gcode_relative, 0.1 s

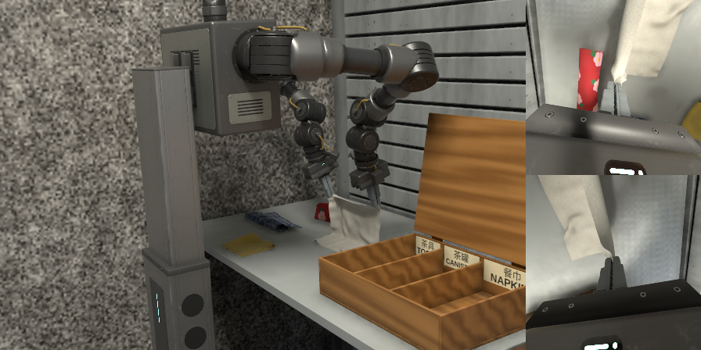R 490 -93 163, 29 10 -95, 96 0 29, 2. L 490 146 148, 29 -10 -95, -96 0 -29, 2. Base. Camera -636 -1492 639, 46 86 -21, 87 -48 -6

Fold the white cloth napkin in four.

T1 G91 G1 X5.0 Y-0.2 Z-6.3 A0.0 B0.0 C0.0 S0.2
T2 G91 G1 X5.3 Y0.1 Z-6.1 A-0.3 B0.3 C0.0 S0.0
